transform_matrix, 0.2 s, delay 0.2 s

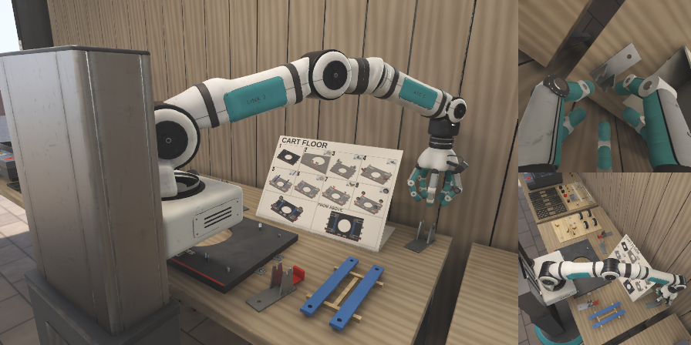R 690 -374 135, -1 1 -100, 23 97 0, 53, tips 0 -35 147, 33 -11 147, 21 28 146, -21 28 146, -33 -11 146. Base. Camera -315 -508 464, 77 58 -28, 60 -80 1
matrix: -0.974 0.227 -0.013 0.690 0.227 0.974 0.006 -0.374 0.014 0.003 -1.000 0.135; gripper: 0.053; thumb: 0.000 -0.035 0.147; index: 0.033 -0.011 0.147; middle: 0.021 0.028 0.146; ring: -0.021 0.028 0.146; little: -0.033 -0.011 0.146
base: 0.000 0.000 0.000

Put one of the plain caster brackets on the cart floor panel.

matrix: -0.974 0.225 0.002 0.693 0.225 0.974 0.000 -0.374 -0.002 0.000 -1.000 0.090; thumb: 0.000 -0.034 0.146; little: -0.034 -0.011 0.146
